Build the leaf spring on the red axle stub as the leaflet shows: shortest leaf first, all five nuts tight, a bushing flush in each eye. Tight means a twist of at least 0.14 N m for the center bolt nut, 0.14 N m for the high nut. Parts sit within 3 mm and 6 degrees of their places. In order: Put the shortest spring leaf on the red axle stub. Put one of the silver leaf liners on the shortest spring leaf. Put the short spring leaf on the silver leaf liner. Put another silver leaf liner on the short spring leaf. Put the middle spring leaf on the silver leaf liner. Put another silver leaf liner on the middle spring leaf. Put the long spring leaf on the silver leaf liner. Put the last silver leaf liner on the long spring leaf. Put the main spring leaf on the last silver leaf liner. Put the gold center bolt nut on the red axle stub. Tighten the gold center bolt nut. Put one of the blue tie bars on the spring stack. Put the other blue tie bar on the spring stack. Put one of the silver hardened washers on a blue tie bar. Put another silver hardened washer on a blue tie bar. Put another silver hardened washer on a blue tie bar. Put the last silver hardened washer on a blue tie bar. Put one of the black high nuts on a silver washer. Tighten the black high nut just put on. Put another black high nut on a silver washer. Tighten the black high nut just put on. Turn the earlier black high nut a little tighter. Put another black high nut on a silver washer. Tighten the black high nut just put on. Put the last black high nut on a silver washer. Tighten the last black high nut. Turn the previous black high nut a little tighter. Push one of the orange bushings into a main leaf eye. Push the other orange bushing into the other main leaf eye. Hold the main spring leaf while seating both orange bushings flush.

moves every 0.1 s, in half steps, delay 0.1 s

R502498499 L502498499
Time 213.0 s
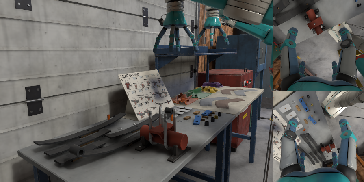C510 R594489516500600501466501406126t500427623i572500623m500572623r428500623e642451569 L534496440500600500534501594126t500573623i573500623m500427623r427500623e567470383

R502502499 L502502499
R502516499e496524502 L502516499e498520501
R502534499e495544503 L502532499e497538499
R500542500e495550503 L502544499e497546499
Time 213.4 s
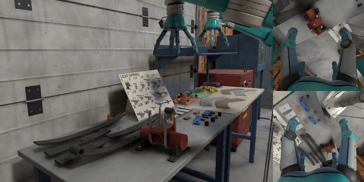C510 R594493516500600501466501406126t500427623i572500623m500572623r428500623e641453569 L534500440500600499534501594126t500573623i573500623m500427623r427500623e567472383

R502540499e496548504 L502540499e497544499
R504534498e496544502 L504532498e498540501
R504518500e498532501 L504518498e499528503
Re498516501 L502504499
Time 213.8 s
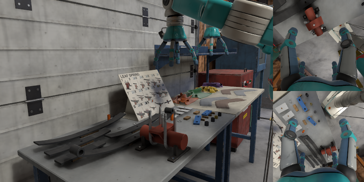C510 R594502516500600501466501406126t500427623i572500623m500572623r428500623e640464570 L534509440500600499534501594126t500573623i573500623m500427623r427500623e566482382

hold
hold
hold
hold
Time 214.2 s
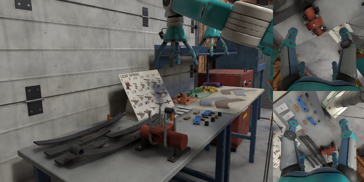C510 R594502516500600501466501406126t500427623i572500623m500572623r428500623e640465570 L534509440500600500534501594126t500573623i573500623m500427623r427500623e566483383

R502498499 L497510484500508500500e504498480
L492524466500516500500e505500464
L485542443500526500500e511500441
L480558427500534500500e517500429
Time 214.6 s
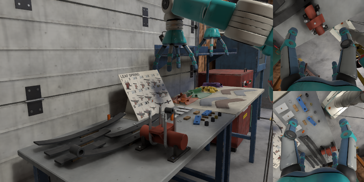C510 R594502516500600501466501406126t500427623i572500623m500572623r428500623e640466570 L532513435500600499542501591126t500573623i573500623m500427623r427500623e567483379

L478564419500536500500e517512429
L477566418502538499500e516528432
L475566418502540499500
L476564420501538502500
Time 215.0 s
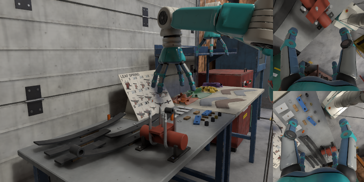C510 R594502516500600501466501406126t500427623i572500623m500572623r428500623e640466570 L527529417500600500566500575126t500573623i573500623m500427623r427500623e570486363

L482554431501532502500
L486542444500526500500
L490528462500518500500
L494516478500510500500
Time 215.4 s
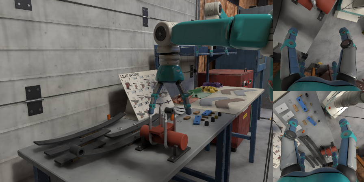C510 R594502516500600501466501406126t500427623i572500623m500572623r428500623e640466570 L523540404500600500582500558126t500573623i573500623m500427623r427500623e574492354

L499504489
hold
hold
hold
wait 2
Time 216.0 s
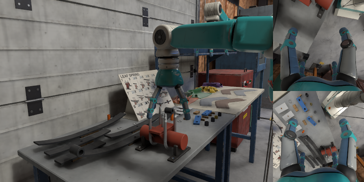C510 R594502516500600501466501406126t500427623i572500623m500572623r428500623e640466570 L522542402500600500583500555126t500573623i573500623m500427623r427500623e574493352

L503492501
hold
hold
hold
B500500502
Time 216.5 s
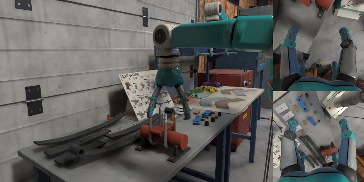C510 R594502516500600501466501406126t500427623i572500623m500572623r428500623e640466570 L522541402500600500583500555126t500573623i573500623m500427623r427500623e574493352

B500500508
B500500519
R503496496 L503496496 B501500531
B501501540
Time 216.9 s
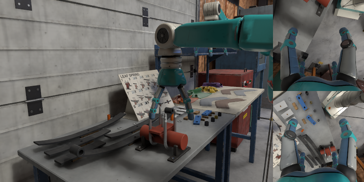C510 R592502514500600501469501405126t500427623i572500623m500572623r428500623e637465569 L524541397500600500581500558126t500573623i573500623m500427623r427500623e577493350

R499498498 L501498497 B501503547
B501504554
B501506561
L501496498 B502508566
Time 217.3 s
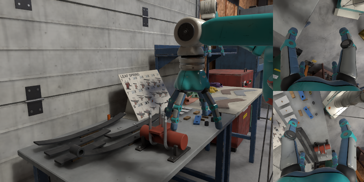C510 R583502502500600501485501401126t500427623i572500623m500572623r428500623e621466564 L535541375500600500571500570126t500573623i573500623m500427623r427500623e593493338

L501498498 B502511569
R500498498 B502513571
B503516573
L502496498 B504519573
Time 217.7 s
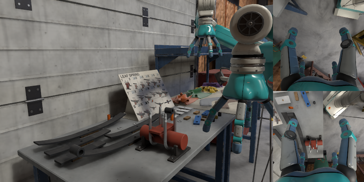C510 R573502479500600501511501401126t500427623i572500623m500572623r428500623e591465547 L559541344500600500551500586126t500573623i573500623m500427623r427500623e628493323

B504521568
B503524562
B503527556
L500496502 B502530554
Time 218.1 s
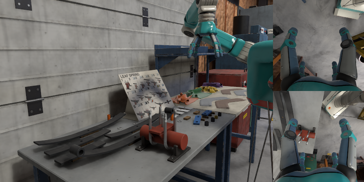C510 R568502457500600501533501406126t500427623i572500623m500572623r428500623e569465527 L585541323500600500530500595126t500573623i573500623m500427623r427500623e657493318

B502532546
B501534537
B501536527
L499496502 B500538521
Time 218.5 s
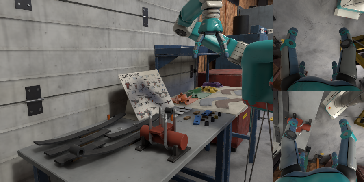C510 R566502443500600501546501411126t500427623i572500623m500572623r428500623e559466514 L602542313500600500516500599126t500573623i573500623m500427623r427500623e673493317

B499539510
L498496504 B498540504
B500541502
B506541500
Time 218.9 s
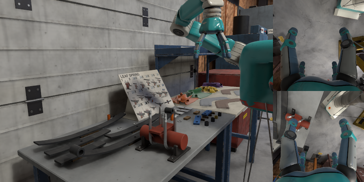C510 R566502439500600500550501413126t500427623i572500623m500572623r428500623e555465509 L607541310500600500512500599126t500573623i573500623m500427623r427500623e678493318

L500502496 B517541487
B528541479
R493500501 L491500500 B537540476
B545539473
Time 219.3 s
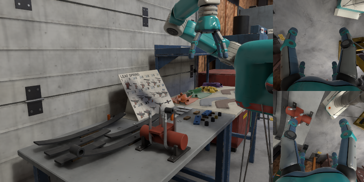C510 R555502429500600501552501415126t500427623i572500623m500572623r428500623e542466498 L599542301500600500509500600126t500573623i573500623m500427623r427500623e671493311

R502496501 B553537471
B557536468
B561534466
B562532465
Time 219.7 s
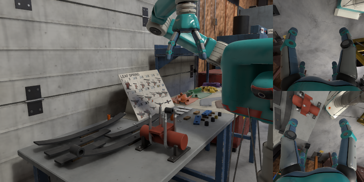C510 R535502418500600501552501414126t500427623i572500623m500572623r428500623e526465489 L579542290500600500509500600126t500573623i573500623m500427623r427500623e654493301

B561531466
B557529466
B552528466
L503496503 B546527467
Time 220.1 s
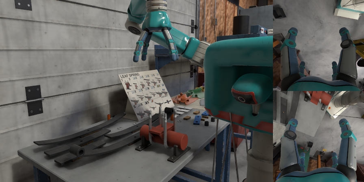C510 R509502404500600501550501413126t500427623i572500623m500572623r428500623e498465474 L550542276500600500511500599126t500573623i573500623m500427623r427500623e622493284

B537526469
B527525470
B516525471
B506525471
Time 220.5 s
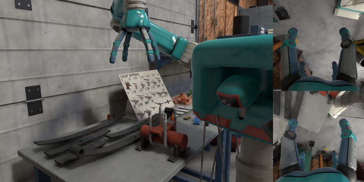C510 R498502399500600501549501413126t500427623i572500623m500572623r428500623e489465469 L538542270500600500512499599126t500573623i573500623m500427623r427500623e611493278

B499525468
B497523478
B497521485
B497521474
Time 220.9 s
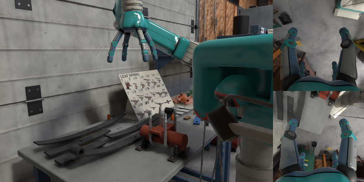C510 R497502406500600500543501410126t500427623i572500623m500572623r428500623e491465475 L528541274500600500519500598126t500573623i573500623m500427623r427500623e600493276

B498520467
R500496506 B498518462
B497517452
L500498502500502500500 B497515448
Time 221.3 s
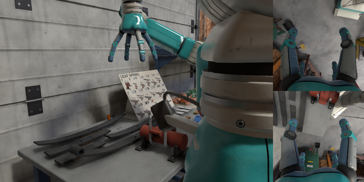C510 R497502416500600501532501405126t500427623i572500623m500572623r428500623e498466484 L512542282500600500531500595126t500573623i573500623m500427623r427500623e587493275

B498513446
R502498500 L500496500 B499511439
B499509432
B500507427
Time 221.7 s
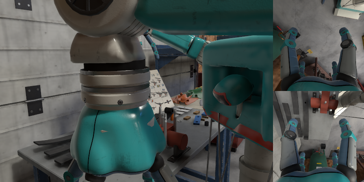C510 R499502433500600501515501401126t500427623i572500623m500572623r428500623e512466500 L491541298500600500548500588126t500573623i573500623m500427623r427500623e564493278

L500496502 B500504426
R500496500 L500498500 B501502423
B501499421
B502496418
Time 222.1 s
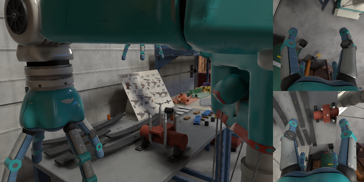C510 R506502453500600501492501400126t500427623i572500623m500572623r428500623e533466515 L467541324500600500566500575126t500573623i573500623m500427623r427500623e534493288

R502498502 L500496502 B503493419
B503490420
B503488422
B503485427
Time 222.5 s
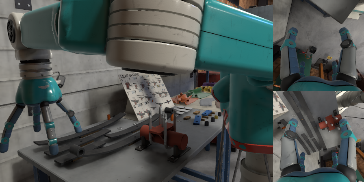C510 R518502474500600501467501406126t500427623i572500623m500572623r428500623e560466527 L447541359500600500583500555126t500573623i573500623m500427623r427500623e503493307

B503482433
B501479439
R500496500 L502498499 B500476447
B499473449
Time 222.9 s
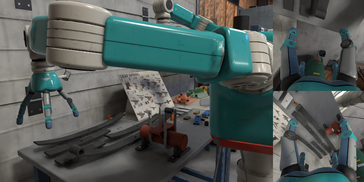C510 R531502490500600500446501416126t500427623i572500623m500572623r428500623e586466532 L435541395500600500594500535126t500573623i573500623m500427623r427500623e477493332

B498471454
B497469457
B497467458
B497465462
